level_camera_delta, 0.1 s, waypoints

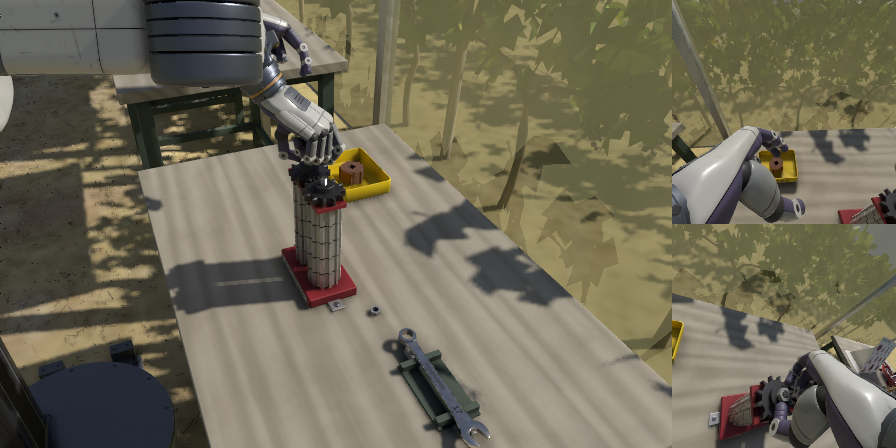R -38 458 756, 0 100 0, 97 0 -23, 13, tips 17 27 106, 17 67 107, 6 43 72, -10 41 62, -21 40 56. L -88 385 961, 36 82 -45, -78 0 -62, 69, tips 15 -5 124, 24 -89 126, 6 -89 125, -10 -40 66, -21 -39 59. Base. Camera 677, 1 61 79, 100 -1 0

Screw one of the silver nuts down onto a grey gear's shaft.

R501500500501416500500t500500500i499500500m500500502r500500501l500500502 L501500500500500500501t500500500i500500500m500499500r500500499l500500499 B500500500
